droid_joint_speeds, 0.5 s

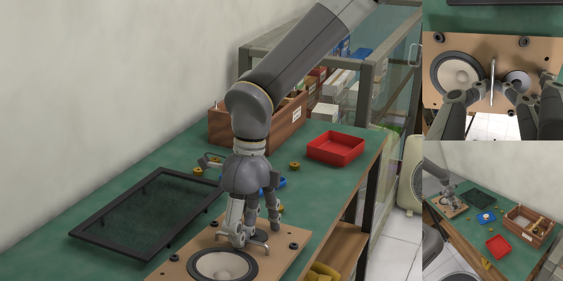R joints -58 54 -34 100 46 45 83, 540 340 73, 3 15 -99, -25 -96 -15, 0, tips 0 -13 175, 30 101 174, 0 8 177, -30 100 174. Torso joints 842. Base. Camera 378 1218 683, 22 -88 -41, -97 -24 -1

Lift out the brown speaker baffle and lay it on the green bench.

[0.30, -0.11, 0.29, 0.19, 0.44, -0.25, -0.49, 1.00, 0.000, 0.000, 0.000, 0.000, 0.000, 0.000, 0.000, 0.000, 0.000, 0.000, 0.000, 0.000, 0.002, 0.000, 0.000, 0.000]
